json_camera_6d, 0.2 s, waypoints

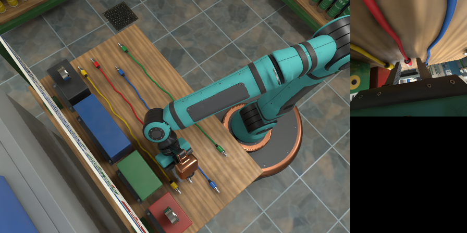R 35 198 966, 40 76 51, 77 -58 26, 41. Camera 990, 8 -32 -94
{"arm": {"position": [0.035, 0.198, 0.966], "rotation": [-0.493, -0.289, 0.820, 0.773, -0.578, 0.261], "gripper": 0.041}}

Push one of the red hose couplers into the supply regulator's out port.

{"arm": {"position": [0.034, 0.198, 0.966], "rotation": [-0.492, -0.290, 0.821, 0.774, -0.577, 0.260], "gripper": 0.024}}
